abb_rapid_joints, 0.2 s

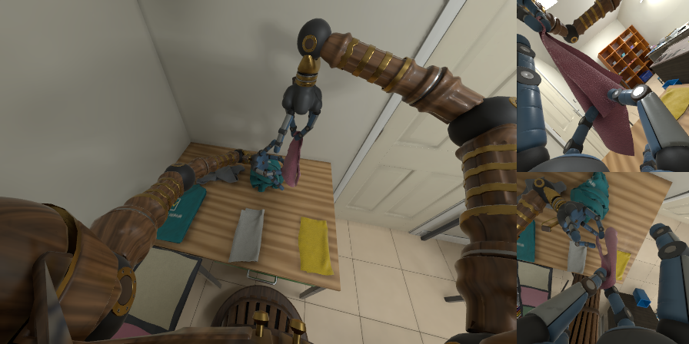R joints 26 96 -76 97 98 -103 -167, 663 -24 1279, 0 0 -100, -50 -86 0, 0, tips 0 -4 181, 115 0 177, -8 12 181, -116 0 177. L joints 26 60 -99 45 -3 98 155, 678 8 1057, -43 -87 26, -90 44 0, 31, tips 0 25 179, 145 0 159, 0 -25 178, -146 0 158. Torso joints 431. Base. Head 11 49. Camera 116 15 1672, 64 12 -76, 18 -98 0
T_ROB_R: MoveAbsJ [25.6,96.3,-76.2,96.8,97.8,-102.8,-166.9], vmax, fine, tool0;
T_ROB_R: g_MoveTo 0.0;
T_ROB_R: Set_thumb [0.0,-3.7,180.9];
T_ROB_R: Set_index [115.4,0.0,176.9];
T_ROB_R: Set_middle [-7.7,12.2,181.4];
T_ROB_R: Set_ring [-115.7,0.0,177.4];
T_ROB_L: MoveAbsJ [25.6,60.5,-98.8,44.5,-3.4,97.7,154.6], vmax, fine, tool0;
T_ROB_L: g_MoveTo 31.1;
T_ROB_L: Set_thumb [0.0,25.5,178.8];
T_ROB_L: Set_index [144.6,-0.1,158.9];
T_ROB_L: Set_middle [0.0,-25.3,178.4];
T_ROB_L: Set_ring [-146.0,0.0,157.5];
Set_torso [431.2];
Set_base [0.0,0.0,0.0];
Set_head [10.6,49.0];

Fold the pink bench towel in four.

T_ROB_R: g_MoveTo 0.5;
T_ROB_R: Set_thumb [0.0,10.1,173.9];
T_ROB_R: Set_index [116.0,0.0,177.2];
T_ROB_R: Set_middle [0.3,-9.8,168.4];
T_ROB_L: g_MoveTo 22.5;
T_ROB_L: Set_thumb [0.0,21.0,178.8];
T_ROB_L: Set_index [146.8,-0.2,157.5];
T_ROB_L: Set_middle [0.0,-21.3,178.3];
T_ROB_L: Set_ring [-146.9,0.0,157.2];
Set_base [0.1,0.0,0.0];
